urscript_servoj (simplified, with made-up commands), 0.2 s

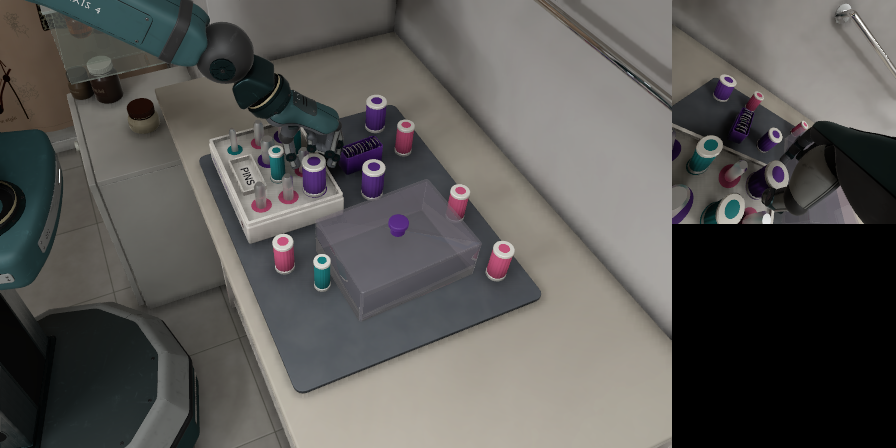R joints 5 10 113 20 0, 587 -32 115, -1 0 -100, 100 -9 -1, 25, tips 15 19 124, 15 74 126, 6 44 63. Torso joints 475. Base. Camera 498 -725 773, 12 64 -76, 99 -17 1
servoj([0.0891, 0.1801, 1.9666, 0.3549, 0.0001])
rq_move(188)
set_thumb([0.015, 0.019, 0.124])
set_index([0.015, 0.074, 0.126])
set_middle([0.006, 0.044, 0.063])
set_torso([0.475])
set_base([0.000, 0.000, 0.0000])

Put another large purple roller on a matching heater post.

servoj([0.0901, 0.1803, 1.9606, 0.3605, -0.0007])
rq_move(185)
set_thumb([0.015, 0.018, 0.124])
set_index([0.015, 0.075, 0.126])
set_middle([0.006, 0.044, 0.069])
